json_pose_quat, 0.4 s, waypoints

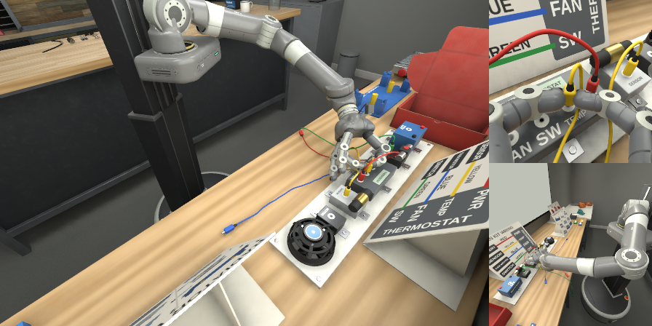R 720 -178 893, 37 -84 -41, -91 -41 2, 7, tips 0 -17 158, 30 94 177, 0 13 160, -30 95 176. Base. Camera 544 -733 1356, -25 70 -67, 95 29 -5
{"arm": {"position": [0.720, -0.178, 0.893], "rotation": [0.301, 0.707, -0.452, 0.452], "gripper": 0.007, "thumb": [0.000, -0.017, 0.158], "index": [0.030, 0.094, 0.177], "middle": [0.000, 0.013, 0.160], "ring": [-0.030, 0.095, 0.176]}, "base": [0.000, 0.000, 0.000]}

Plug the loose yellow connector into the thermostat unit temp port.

{"arm": {"position": [0.720, -0.179, 0.889], "rotation": [0.299, 0.709, -0.457, 0.446], "gripper": 0.000, "thumb": [0.000, -0.001, 0.148], "index": [0.030, 0.095, 0.176], "middle": [0.000, -0.013, 0.143], "ring": [-0.030, 0.094, 0.177]}}
